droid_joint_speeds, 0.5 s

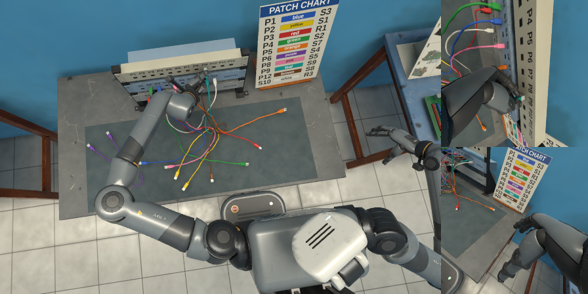R joints -53 50 53 138 97 -70 -4, 309 -419 224, -7 29 -95, 98 18 -2, 96, tips 17 -13 122, 29 106 123, 6 107 125, -18 107 121. L joints 71 83 -77 99 -89 30 -27, 664 194 294, 68 -71 -17, -20 -40 89, 6, tips 17 -36 124, 25 -58 124, 6 -58 124, -14 -43 57. Torso joints 678. Base. Camera 186 198 1196, 21 -3 -98, -15 -99 0

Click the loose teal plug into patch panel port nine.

[0.00, 0.01, -0.01, -0.01, 0.00, 0.00, 0.00, 0.00, 0.000, 0.000, 0.000, 0.000, 0.000, 0.000, 0.000, 0.000, 0.000, 0.000, 0.000, 0.000, 0.01, -0.06, 0.00, -0.06, 0.00, 0.01, -0.01, 1.00, -0.001, -0.009, -0.004, 0.000, 0.004, -0.002, 0.000, 0.003, -0.002, 0.000, 0.000, 0.000, 0.000, 0.000, 0.000, 0.002]
